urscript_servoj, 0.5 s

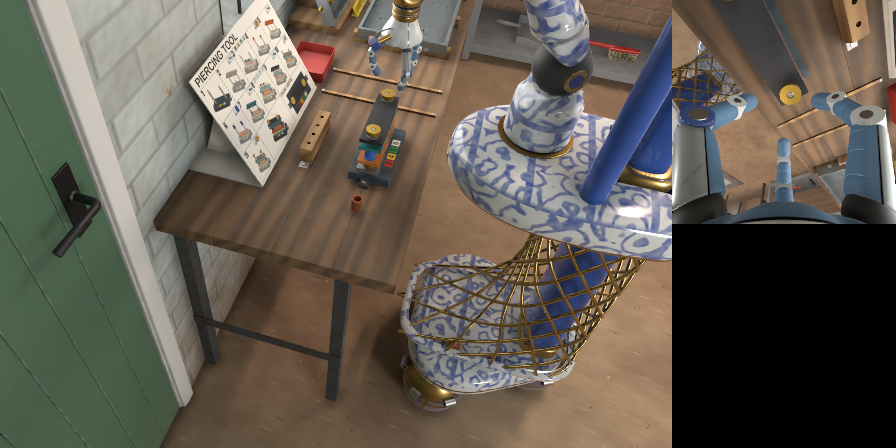R joints -32 26 -58 127 34 43 10, 393 -111 963, 1 1 -100, 50 -87 0, 70, tips 0 -42 146, 37 21 145, -38 21 145. Torso joints 574. Base. Camera 231 1048 1745, 15 -64 -75, -96 -29 5
servoj([-0.5499, 0.4557, -1.0187, 2.2209, 0.5923, 0.7581, 0.1798])
rq_move(130)
set_thumb([0.000, -0.042, 0.146])
set_index([0.037, 0.021, 0.145])
set_middle([-0.038, 0.021, 0.145])
set_torso([0.574])
set_base([0.000, 0.000, 0.0000])

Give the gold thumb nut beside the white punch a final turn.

servoj([-0.7269, 0.3301, -1.2059, 2.2377, 0.4314, 0.8328, 0.2922])
set_thumb([0.000, -0.043, 0.145])
set_index([0.037, 0.021, 0.146])
set_middle([-0.038, 0.021, 0.146])
set_base([0.000, 0.000, -0.0001])
